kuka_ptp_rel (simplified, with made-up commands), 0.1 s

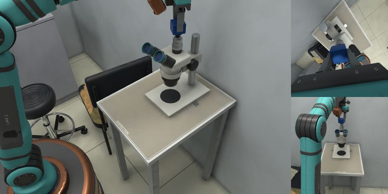R joints -15 9 77 0 93 -165, 726 179 350, 0 0 -100, 0 -100 0, 45. Camera 516 -572 777, 7 70 -71, 99 -16 -5

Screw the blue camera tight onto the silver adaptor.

PTP_REL {A1 0.05, A2 -0.03, A3 0.24, A4 0.00, A5 -0.20, A6 -0.05}
GRIP(32.7)
